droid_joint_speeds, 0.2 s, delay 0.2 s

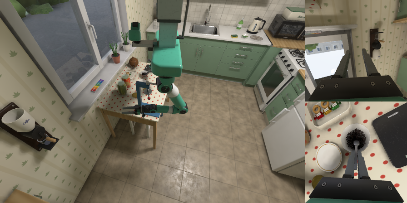R joints 75 18 82 -157 84 -31, 201 -582 81, 44 -14 -89, -64 -74 -19, 8. L joints 6 -38 136 5 -14 -5, 318 228 285, 99 8 -10, -8 100 0, 38. Torso joints 324. Base. Camera 26 899 1174, 5 -66 -75, -100 -8 0

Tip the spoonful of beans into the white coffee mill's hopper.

[0.09, -0.30, 0.13, 0.28, -0.51, -0.54, 1.00, 0.01, 0.00, 0.00, 0.04, 0.00, -0.04, 0.53, 0.000, 0.000, 0.000, 0.00]
